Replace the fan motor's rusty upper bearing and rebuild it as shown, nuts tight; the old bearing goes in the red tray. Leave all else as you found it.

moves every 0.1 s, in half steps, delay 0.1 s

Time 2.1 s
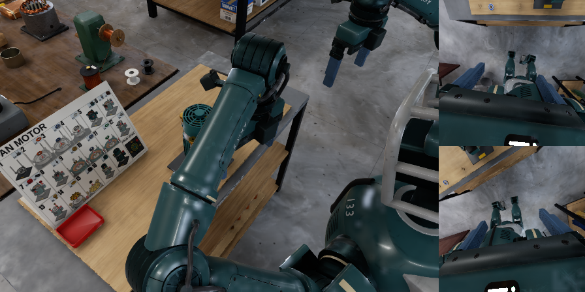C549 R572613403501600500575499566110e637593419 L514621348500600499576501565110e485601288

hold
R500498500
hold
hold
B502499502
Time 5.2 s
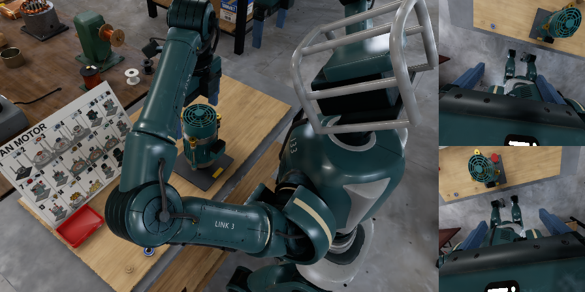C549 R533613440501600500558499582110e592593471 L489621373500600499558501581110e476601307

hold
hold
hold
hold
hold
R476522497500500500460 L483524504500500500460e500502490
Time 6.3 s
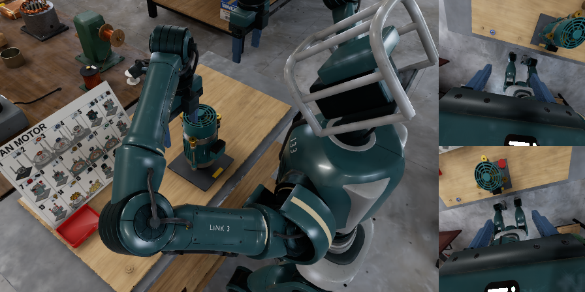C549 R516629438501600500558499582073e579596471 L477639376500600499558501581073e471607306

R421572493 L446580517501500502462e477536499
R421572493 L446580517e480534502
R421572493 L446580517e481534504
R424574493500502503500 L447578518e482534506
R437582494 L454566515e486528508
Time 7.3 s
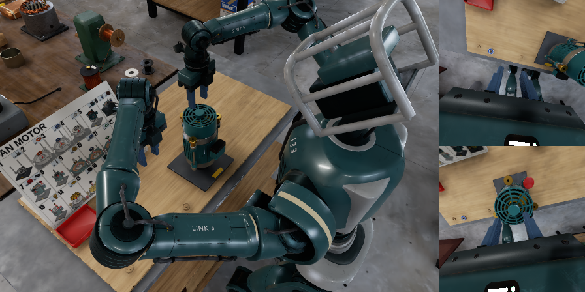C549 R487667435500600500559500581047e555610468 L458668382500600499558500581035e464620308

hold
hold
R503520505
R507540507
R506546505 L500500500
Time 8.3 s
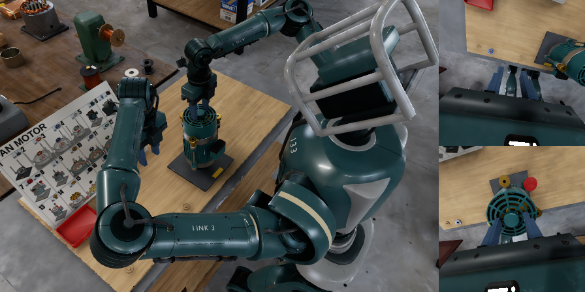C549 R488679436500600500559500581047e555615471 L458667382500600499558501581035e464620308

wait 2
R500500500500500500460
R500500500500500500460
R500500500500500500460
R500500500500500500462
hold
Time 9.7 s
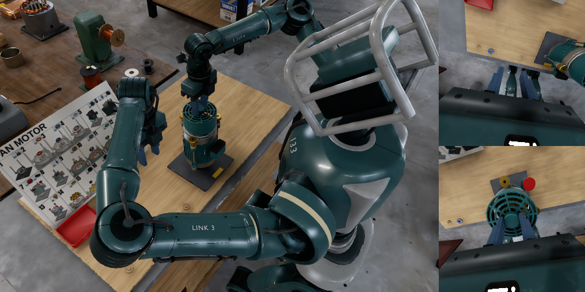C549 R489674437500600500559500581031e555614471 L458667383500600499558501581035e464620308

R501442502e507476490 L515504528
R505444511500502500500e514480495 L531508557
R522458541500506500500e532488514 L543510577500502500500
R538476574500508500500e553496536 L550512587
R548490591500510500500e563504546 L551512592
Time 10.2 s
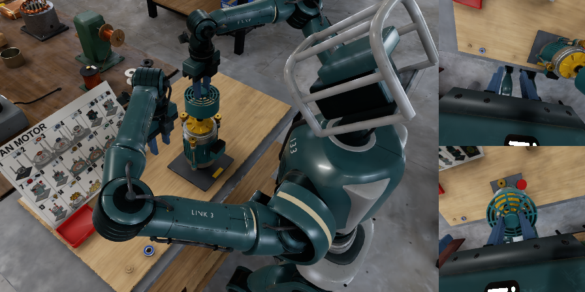C549 R491660442500600500561500579031e559608470 L465669395500600500559500581035e463617318

R551498596499510498500e565510547 L552514593
R552504593499510498500e565514542 L551514592502502499500
R551510592500510500500e564518538 L551514592
R549522593502510499500e560522533 L552512590
R548534591502508499500e557528531 L551512589501502502500
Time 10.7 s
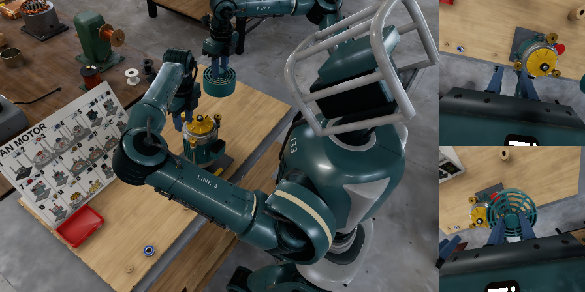C549 R505662467500600500568501573031e577611482 L479673420500600500560500580035e466615343

R545546583500508500500e553530529 L543510577
R543556577500510500500 L533508560
R538566571502510499500 L518504532
R535574566502510499500 L504502509
R533578563500510500500 L498500501
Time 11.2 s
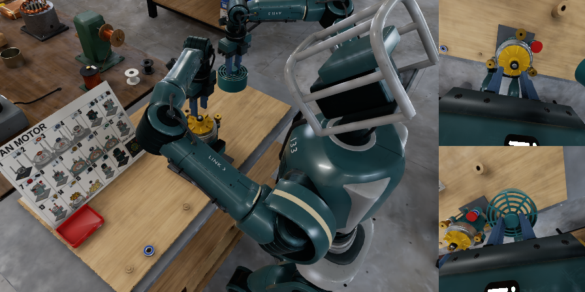C549 R517679491500600500574500567031e592622491 L488675435500600500560500580035e473617362

R534580562500510500500
R534580562500508500500
R533580563502508499500e521532509
R533578563502510499500e517528507
R533580560501510502500e515528507
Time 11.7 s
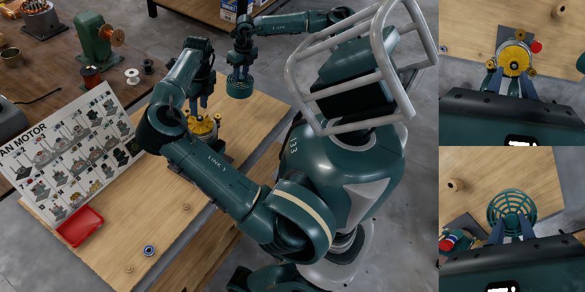C549 R526700507501600500580500560031e598632494 L488675436500600500560500580035e473616362

R530586552501508502500e507534507
R523590543500508500500
R514586527500508500500
R507578513500506500500
R502556503
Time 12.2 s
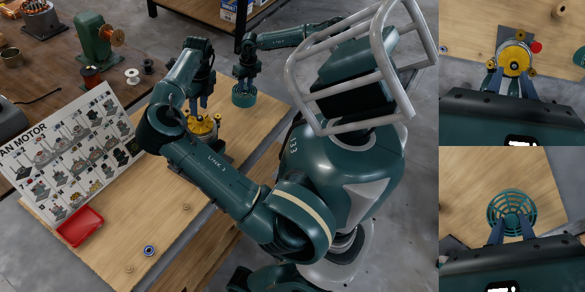C549 R531724517500600499584500554031e598642496 L488675436500600500560500580035e473617361

R500534500
R499522498
R499518498
R500512500
hold
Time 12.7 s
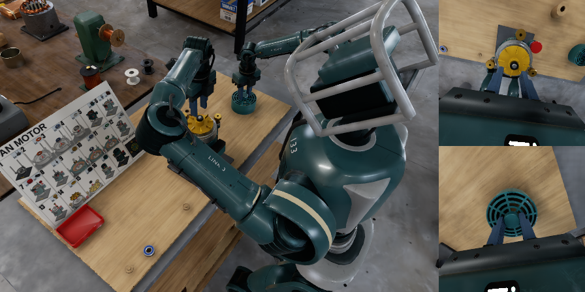C549 R531730517500600499584501554031e596644496 L488675435500600500560500580035e473616362

R500506500502502499500
hold
hold
R500500500500500500500
hold
hold
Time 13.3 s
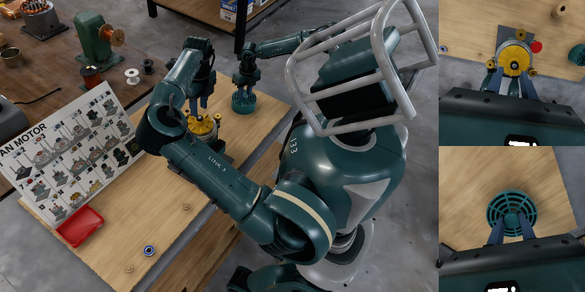C549 R531730517500600500585500553031e596644496 L488675435500600500560500580035e473617361

hold
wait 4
R500500500500500500515 L500504500
L501518504
L504534509
L503536508
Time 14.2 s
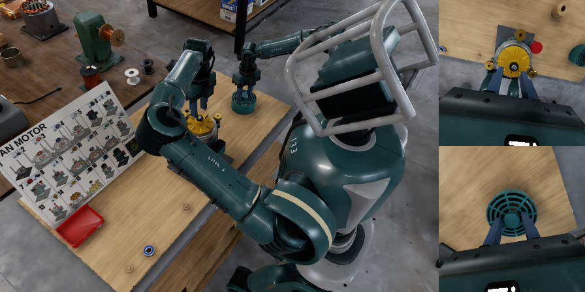C549 R531730517500600500584500553045e597644496 L488678436500600500560500580035e473617362

L501532504
L498526501
R500498500 L500520500
R500486500 L500512500
R500470500
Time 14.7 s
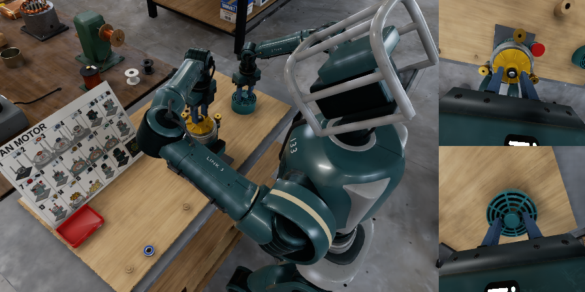C549 R531729517500600500584500554046e597644496 L489685437500600500560500580035e472621364

R500462500
R500466500
R500480500
hold
hold
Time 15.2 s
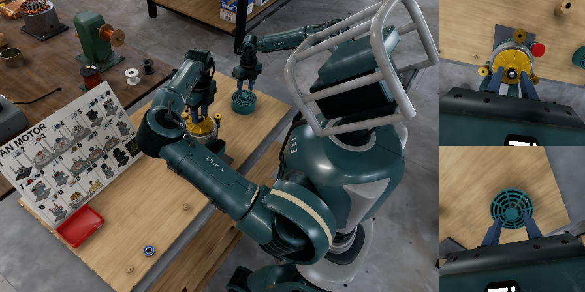C549 R531722517500600500584500554046e599641496 L489685437500600500560500580035e472621364

hold
L500500500500500500465
hold
hold
hold
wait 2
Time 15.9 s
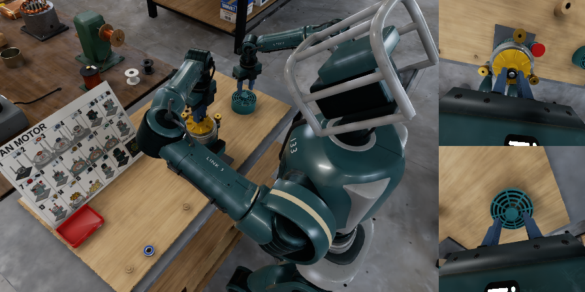C549 R531722517500600500584500554046e599641496 L489685437500600500560500580021e472621364

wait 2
R500466500500498500494 L500476500
R500428500500496500500 L498454497
R500402500500492500500 L483442483500496500500
R502396499500492500500e511462495 L461454466500492500500
R499392498500492500500 L435474451500490500500
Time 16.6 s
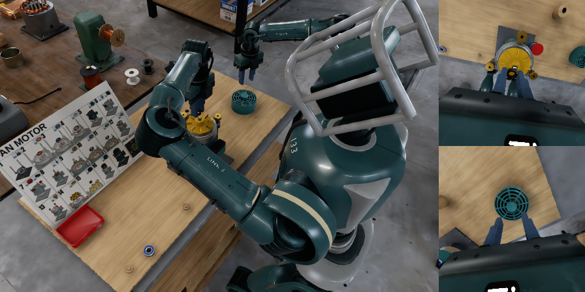C549 R531706517499600500582501557040e601637495 L486676435500600500559500581021e472618362

R499390498499490498500 L419494438500490500500e470498433
R498390497499490498500 L413512434500490500500e469508429
R492398489502492499500 L413526434500490500500e471516432
R476432456502492499500 L417540436499490498500e473524438
R460468423499492498500 L421550441499488498500e476528446
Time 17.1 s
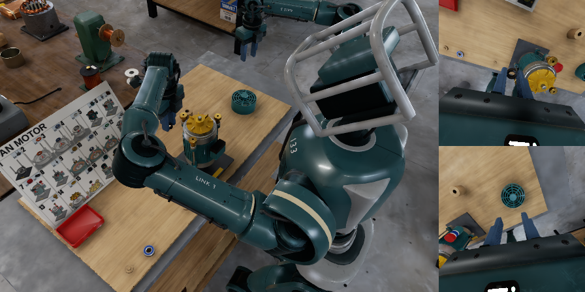C549 R530678515500600501577500564040e602628493 L464678418500600500551500586021e465619344

R448490407499490498500 L427564446498488501500
R446494404500490500500 L432574450500488503500
R447496402498492501500e456480490 L436580452501490502500
R447494402498492501500e451476486 L440582454500490500500
R447496402500490500500e447478484 L441584456500488500500
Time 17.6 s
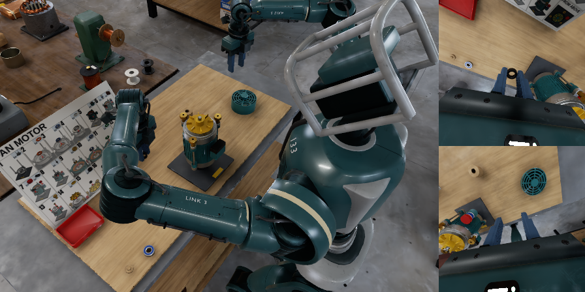C549 R517675490500600500572500570040e593622491 L446696404500600500542500591021e459628331

R447498402500490500500e442482480 L441584456500488500500
R447500402498492501500e438486478 L441584456500490500500
R447500402498492501500e434486473 L441584456501490502500
R447502402498490501500e431486468 L447588460501488502500
R447504402498490501500e430488464 L454592464500488500500
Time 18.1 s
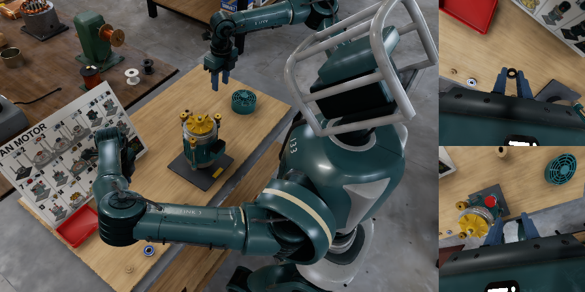C549 R503675463500600500565500576040e577617485 L430719392500600500532500595021e457640326

R447506402500490500500 L469592478500490500500
R449508404500492500500 L483588490500492503500
R456508418498492501500 L493566497
R466506436498494501500 L497542500
R482502464 L501526502
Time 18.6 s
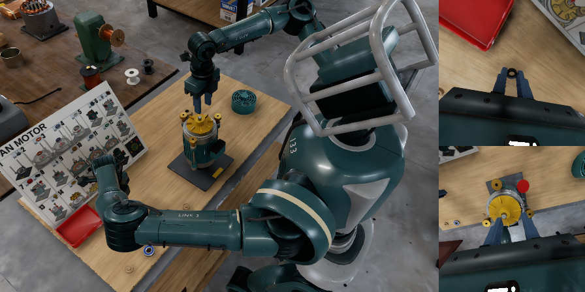C549 R490677439500600500559500581040e558615474 L424741388500600500525500597021e456652328

L503522500
L500512500
hold
hold
hold
hold
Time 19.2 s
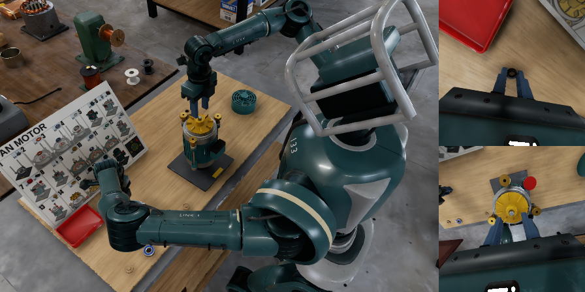C549 R489677436500600500559500581040e555616472 L425744388500600500525500597021e457654329

L500500500
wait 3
R500518500 L500500500500500500514
R499536498
R500540500
R500532500
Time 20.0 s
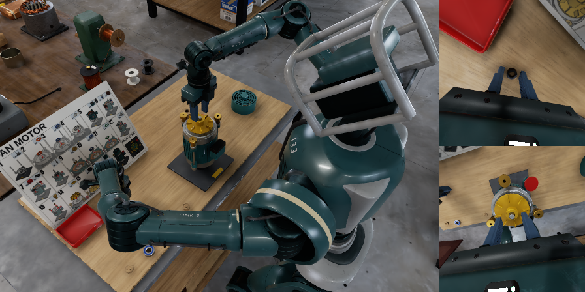C549 R488682436500600500559500581040e554617472 L425744388500600500526500597035e457654329

R500524500 L500500500
R500520500 L500498500
R500512500 L500484500
L500468500
L500460500
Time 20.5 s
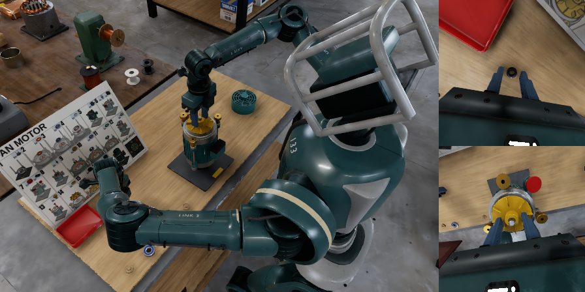C549 R488687436500600500559500581040e553620473 L425741388499600500526500597035e456652328

L500464500
L500478500
hold
hold
hold
R500500500500500500460
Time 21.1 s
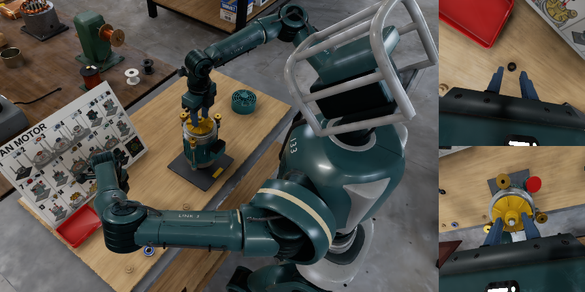C549 R488687436500600500559500581040e553620473 L425736388500600500525500597035e456650327

hold
hold
hold
hold
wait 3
R500478500 L500468500502504499500
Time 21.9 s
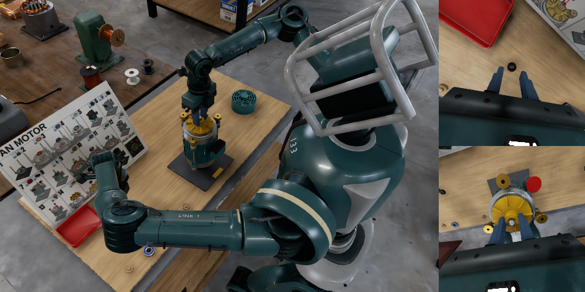C549 R488687436500600500559500581027e553620473 L425736388500600500526500597035e456650327

R500456500 L504434502502510499500
R502446499 L516412508500520500500
R504446502 L530412515498530501500
R516448516500502500500e524472503 L547418525500536500500
R535452532500506500500 L560426533499536498500
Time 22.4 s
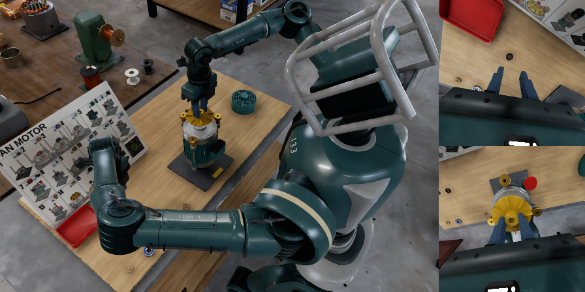C549 R489675437500600500559500581027e556614473 L429717391499600501542500591035e457640323

R556472551500510500500 L568430537499536498500e505462514
R572490566500510500500 L570432539500536500500e507456517
R580502573500512500500 L570434539500536500500e507464520
R581510572500512500500 L571434538499536498500e507468524
R579522569500510497500 L572436539499536498500
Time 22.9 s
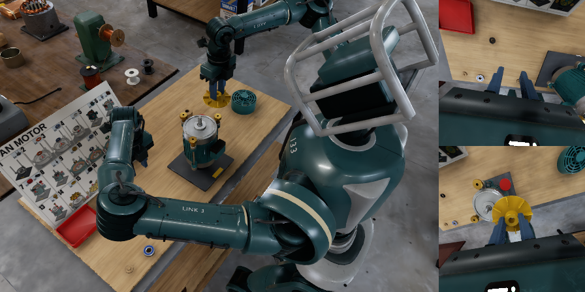C549 R504670450499600500565501576027e573613482 L445700399500600501568500574035e458632326

R575536567500510497500 L573440541500536500500
R567556560502512499500 L577450543500534500500
R560570553500512500500e566538524 L583460544500534500500
R550582546499510498500e553540519 L587474546500536500500
R541590540500510500500e543544516 L587484549500536500500
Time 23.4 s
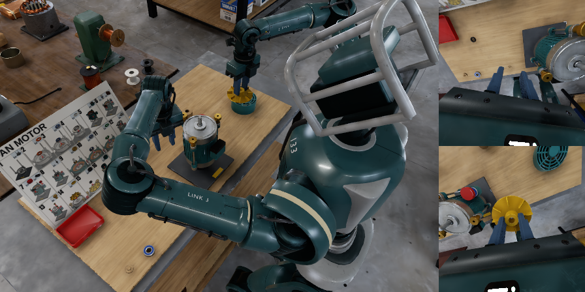C549 R523682467500600500573500569027e594622491 L466685410500600500588500548035e461624335

R536598533502510499500e534542513 L575496543499530498500
R535598532502510499500e530540511 L559502531500524500500
R534596530500512500500e526540509 L533504518500514500500
R533598528500512500500e525538507 L512502506
R529600526501510502500e516542506
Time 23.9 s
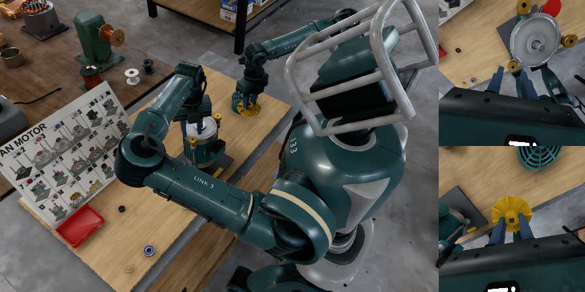C549 R534710477500600499580500560027e605635495 L484684420500600500597500524035e464622347

R523600523501510502500e512550506
R517594513500510500500e499548506
R509584506500508500500
R501560502
R500538500
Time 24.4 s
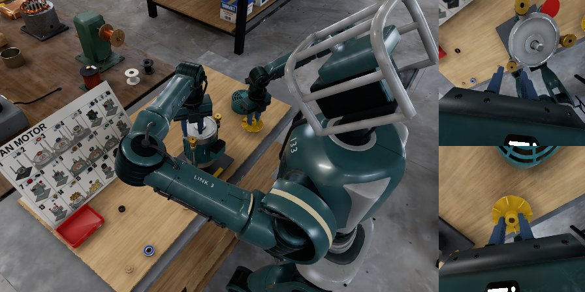C549 R539735481500600500585500553027e604646496 L484684420500600500597500524035e464622347

R500526500
R500520500
R500512500
hold
hold
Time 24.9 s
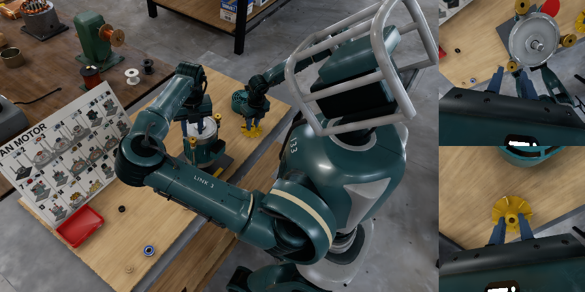C549 R538740481500600500585500553027e602648496 L484684420500600500597500524035e464622347

hold
hold
R500500500
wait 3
R500500500500500500515 L498520501500508500500
R500500500500500500513 L498540501500516500500
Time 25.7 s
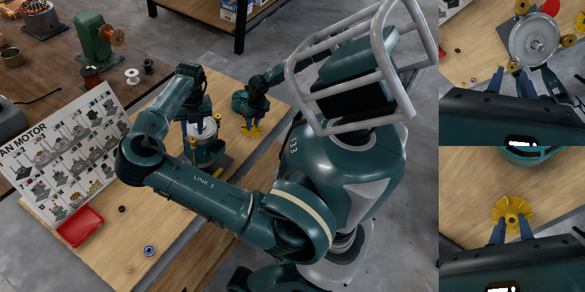C549 R538740481500600500585500553027e602648496 L484684420500600500597500524035e464622347

L500542500500516500500
L500530500500512500500
R500500500 L500516500
R500498500 L500506500500502500500
R500484500
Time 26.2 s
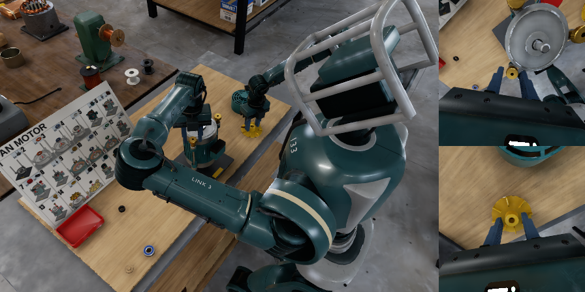C549 R538740481500600500585500553040e602648496 L484692420500600500599500513035e463627348

R500468500
R500462500
R500466500
R500480500
hold
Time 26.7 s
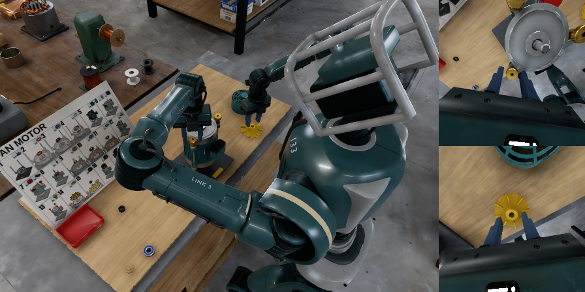C549 R538732481500600500585500553040e605645496 L484692420500600500599500513035e463627348

hold
hold
R500500500 L500500500500500500465
hold
hold
hold
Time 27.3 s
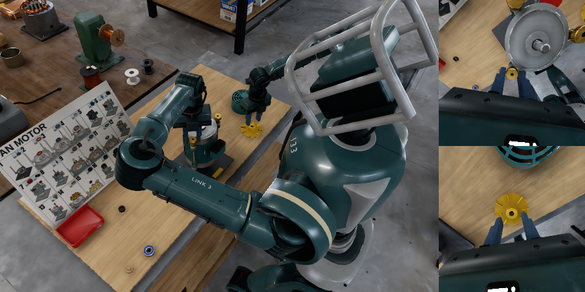C549 R539732481500600500585500553040e605645496 L484692420500600500599500513025e463627348

hold
hold
L498500501500452500500
L498500501500402500500e506482501
L498500501502380499500
L498500501502378499500
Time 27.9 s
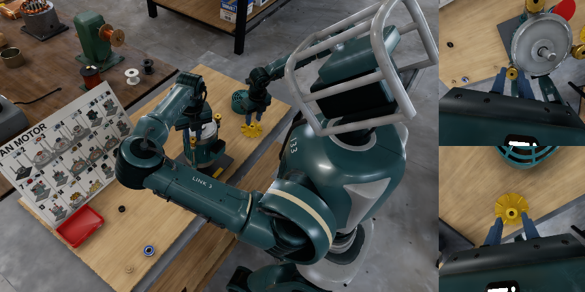C549 R539732481500600500585500553040e605645496 L484692420500600500583500555024e464624348

L498500501502380499500e508478501
L498500501502380499500
L498500501502378499500
L498500501502378499500e510478500
L498500501503378500500
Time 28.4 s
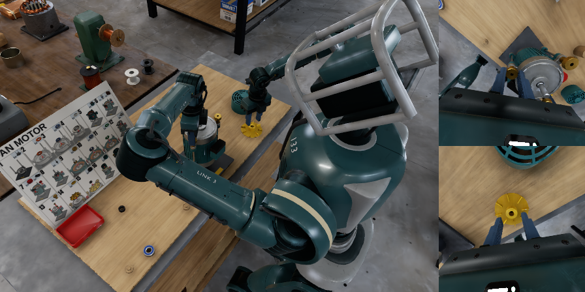C549 R539732481500600500585500553040e605645496 L484692420500600499498501600024e466620349

L498500501503380500500
L498500501503380500500e516470501
L498500501503380500500
L498498501503380500500
L498498501503380500500e522468507
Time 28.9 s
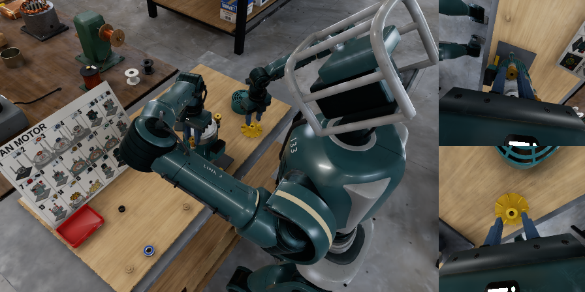C549 R539732481500600500585500553040e605645496 L484692420500600500405500531024e470612350

L498498501502380499500
L498498501500380500500
L498498501500380500500
L498498501502378499500e531466512
L500498503502380499500
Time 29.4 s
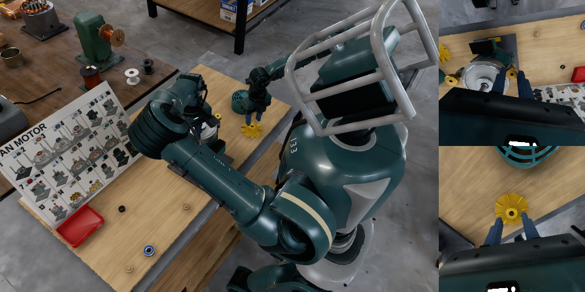C549 R539732481500600500585500553040e605645496 L484692420500600500422500437024e475606352

L498498504502380499500e524476510
L497498502502380499500e515486507
L497498502502380499500e506492501
L497498502503380500500e500498497
L498498504503388500500
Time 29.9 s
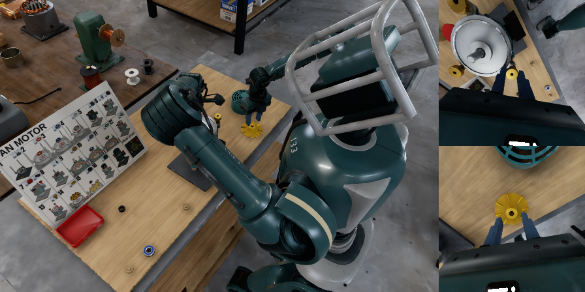C549 R539732481500600500585500553040e605645496 L484692420500600499523499403024e480600354

L498498504503428500500
hold
L497498502503496500500
hold
L500500500500500500500
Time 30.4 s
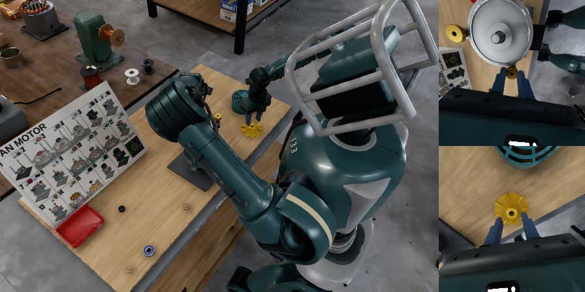C549 R539732481500600500584500553040e605645496 L484692420501600500570499429024e482599355

hold
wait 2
L498500501501512502514e488510494
L500498503501528502509e476520490
L500500500500562500500
L500500500498598501500
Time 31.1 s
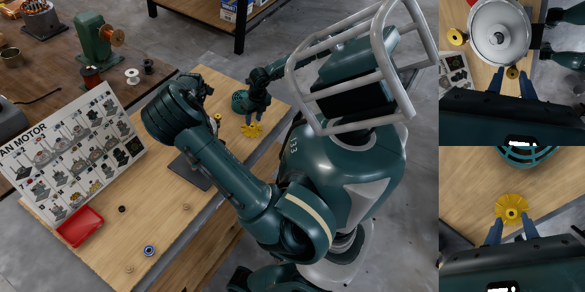C549 R539732481500600500585500553040e605645496 L484692420500600500563500422033e480601354

L500500500498614501500
L500500500498618501500
L500502500500618500500
L500502500500620500500
L500500500500620503500e483526493
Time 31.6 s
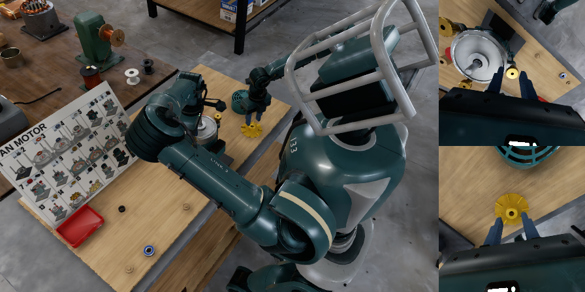C549 R539732481500600500585500553040e605645496 L484692420500600500468500405033e472609351

L500500500500618503500
L500502500498618501500
L499502498498618501500e487522495
L499500498500618500500
L500500500500618500500
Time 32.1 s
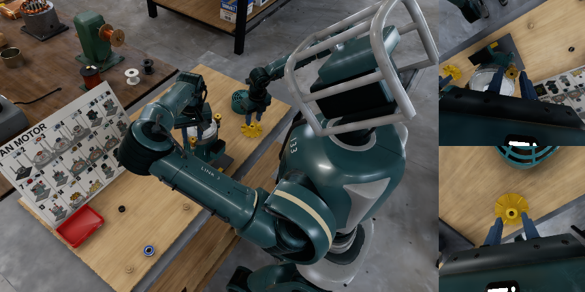C549 R538732481500600500585500553040e605645496 L483692420500600500401500486033e467616349

L500502500498618501500
L500500500498618501500e493518500
L500500500498618501500
L500500500500620500500
L500502500500620500500
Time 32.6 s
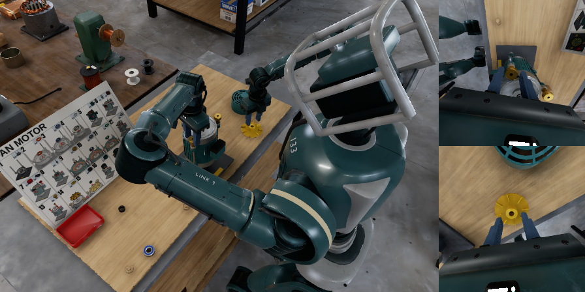C549 R539732481500600500585500553040e605645496 L483692420500600500442500582033e465622348

L500502500498618501500e496514501
L501500502498618501500
L503500500498618501500
L500500500500618500500
L499500498500618500500e496512498
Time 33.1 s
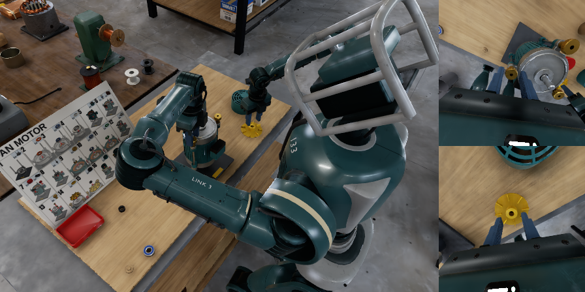C549 R539732481500600500585500553040e605645496 L484692420500600500556500583033e462629348

L499502498498620501500
L500500500500612503500
L500500500500570500500
hold
hold
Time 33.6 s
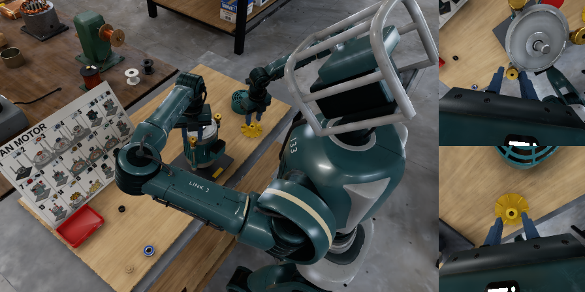C549 R539732481500600500585500553040e605645496 L483692420500600500599500510033e462632348

L501500502
L501500502500498500467
L500500500500490500500
L500500500500476500500
L500500500500438500500e503488500
